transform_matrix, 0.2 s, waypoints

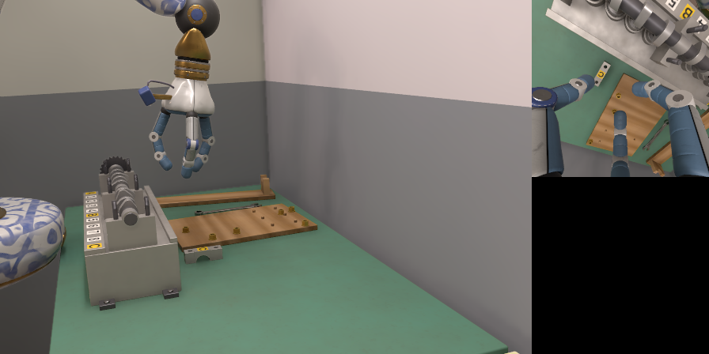R 443 -91 172, -18 2 -98, -2 100 3, 50, tips 0 -44 147, 22 12 147, -27 15 147. Base. Camera 306 -1027 353, 29 93 -22, 95 -30 -4
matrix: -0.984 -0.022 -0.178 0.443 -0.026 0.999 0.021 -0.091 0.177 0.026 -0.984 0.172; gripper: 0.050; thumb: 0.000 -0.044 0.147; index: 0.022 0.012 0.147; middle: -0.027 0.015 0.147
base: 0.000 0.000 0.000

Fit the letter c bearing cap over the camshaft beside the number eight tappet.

matrix: -0.980 0.160 -0.121 0.477 0.160 0.987 0.016 -0.109 0.122 -0.004 -0.992 0.159; gripper: 0.039; thumb: 0.000 -0.031 0.147; index: 0.021 0.012 0.147; middle: -0.023 0.013 0.147
